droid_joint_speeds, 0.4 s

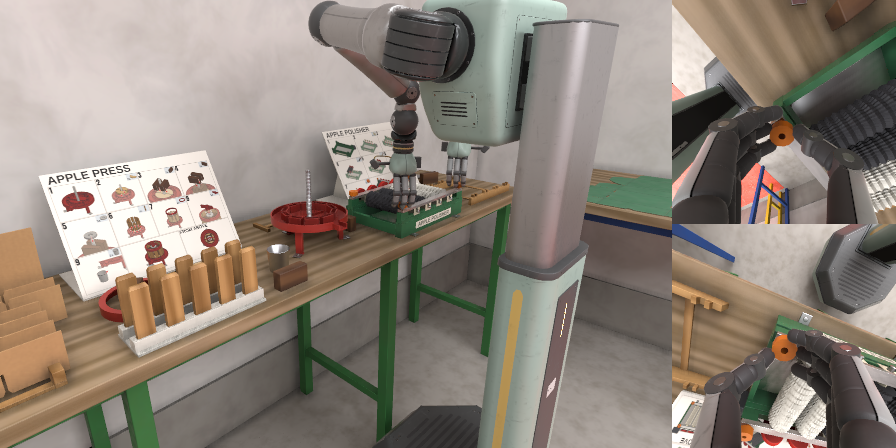R joints 102 83 -124 127 -71 -12 15, 339 -404 114, 0 -1 -100, -44 90 0, 23, tips 0 -20 145, 23 13 145, 0 21 147, -23 15 145. L joints 103 -13 -121 107 -55 3 -12, 338 -91 112, 0 1 -100, 78 -63 0, 22, tips 0 19 144, 23 -11 144, 0 -21 147, -23 -15 145. Torso joints 830. Base. Camera -424 928 499, 67 -66 -34, -70 -71 -1

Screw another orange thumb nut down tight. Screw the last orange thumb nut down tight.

[-0.03, 0.01, 0.06, -0.02, -0.02, 0.01, 2.10, 0.94, 0.000, 0.000, 0.000, 0.000, 0.000, 0.000, 0.000, 0.000, 0.000, 0.000, 0.000, 0.000, -0.01, -0.01, 0.02, -0.04, -0.04, 0.02, -2.10, 0.94, 0.000, 0.003, 0.001, 0.000, 0.000, 0.000, 0.000, 0.000, 0.000, 0.000, 0.000, 0.000, -0.004, 0.000, 0.000, 0.000]
